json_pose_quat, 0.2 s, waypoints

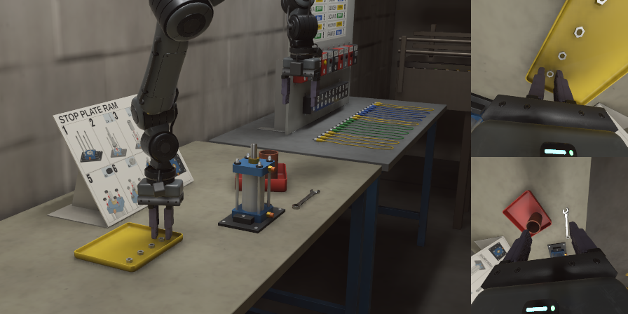R 303 -312 255, 0 0 -100, -100 0 0, 76. L 423 233 24, 0 0 -100, 93 36 0, 21. Base. Camera -312 1336 564, 43 -86 -26, -89 -45 1
{"right": {"position": [0.303, -0.312, 0.255], "rotation": [0.000, 0.708, -0.706, 0.001], "gripper": 0.076}, "left": {"position": [0.423, 0.233, 0.024], "rotation": [0.003, -0.568, -0.823, 0.000], "gripper": 0.021}, "base": [0.000, 0.000, 0.000]}

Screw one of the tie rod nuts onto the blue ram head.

{"right": {"position": [0.303, -0.311, 0.255], "rotation": [0.000, 0.708, -0.706, 0.000]}, "left": {"position": [0.424, 0.234, 0.017], "rotation": [0.000, -0.569, -0.823, -0.003]}}
